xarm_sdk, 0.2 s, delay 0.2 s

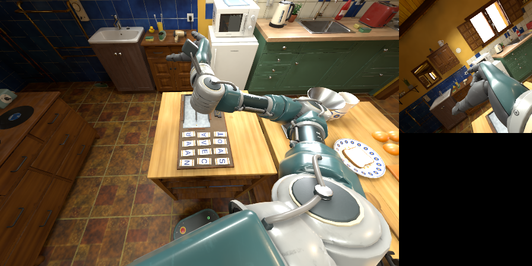R 573 -156 488, 92 38 -12, 40 -87 30, 72, tips 15 -12 123, 16 106 124, 6 44 74, -10 40 66, -22 39 60. Base. Head -22 56. Camera 119 -31 683, 52 -21 -83, -38 -93 0
arm.set_servo_cartesian([572.6, -155.9, 487.7, 111.5, -70.9, 92.1])
arm.set_gripper_position(636)
arm.move_thumb(15.1, -12.3, 123.0)
arm.move_index(15.6, 105.5, 123.8)
arm.move_middle(5.9, 43.6, 74.2)
arm.move_ring(-10.2, 40.4, 65.9)
arm.move_little(-21.6, 39.0, 59.7)
base.move(0.0, 0.0, 0.0)
head.move(-22.1, 55.7)

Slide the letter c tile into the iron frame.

arm.set_servo_cartesian([547.2, -136.9, 325.6, 147.3, -50.9, 71.6])
arm.set_gripper_position(635)
arm.move_thumb(14.9, -12.0, 123.1)
arm.move_index(15.5, 105.6, 124.0)
arm.move_middle(5.9, 43.5, 74.5)
arm.move_ring(-10.2, 40.4, 66.2)
arm.move_little(-21.1, 38.8, 59.6)
base.move(0.0, 0.1, 0.0)
